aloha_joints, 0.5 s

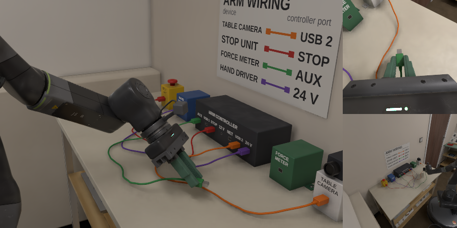R joints 17 10 110 -50 55 98, 374 -288 68, 2 -66 -75, -100 -4 1, 17. Torso joints 185. Base. Camera -271 -520 473, 86 38 -35, 41 -91 0
[0.299, 0.174, 1.926, -0.865, 0.968, 1.712, 0.15, 0.185, 0.000, 0.000, 0.000]

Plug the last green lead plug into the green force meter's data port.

[0.469, 0.250, 1.866, -0.861, 0.614, 1.331, 0.00, 0.185, 0.000, 0.000, 0.000]
